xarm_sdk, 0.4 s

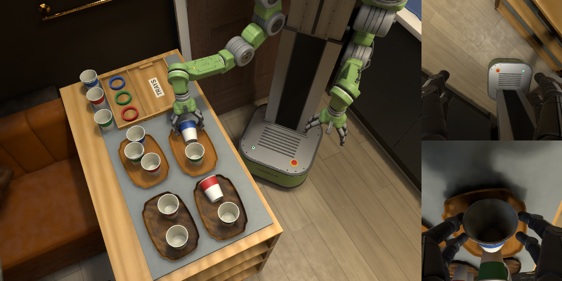R 506 -332 839, 27 23 -93, -63 77 1, 78, tips 18 -46 147, 18 48 147, -18 48 147, -18 -48 147. L 337 193 896, 0 0 -100, 0 -100 0, 126, tips 18 74 147, 18 -74 147, -18 -74 147, -18 74 147. Base. Camera 1179 118 2048, -46 -24 -85, -42 91 -2
right.set_servo_cartesian([505.8, -331.8, 838.5, 179.5, 21.0, -140.9])
right.set_gripper_position(526)
right.move_thumb(18.4, -46.2, 146.7)
right.move_index(18.4, 47.8, 146.8)
right.move_middle(-18.4, 47.8, 146.8)
right.move_ring(-18.4, -47.8, 146.8)
left.set_servo_cartesian([337.1, 193.1, 896.3, 179.9, 0.0, 0.0])
left.set_gripper_position(850)
left.move_thumb(18.4, 74.0, 146.6)
left.move_index(18.4, -74.1, 146.5)
left.move_middle(-18.4, -74.1, 146.5)
left.move_ring(-18.4, 74.1, 146.5)
base.move(0.0, 0.0, 0.0)

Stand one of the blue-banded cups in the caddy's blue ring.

right.set_servo_cartesian([506.8, -331.2, 835.8, 179.8, 21.2, -140.9])
right.set_gripper_position(489)
right.move_thumb(18.4, -44.1, 146.5)
right.move_index(18.4, 42.8, 146.5)
right.move_middle(-18.4, 42.8, 146.5)
right.move_ring(-18.4, -42.7, 146.5)
left.set_servo_cartesian([336.8, 193.2, 896.2, 179.9, 0.0, 0.1])
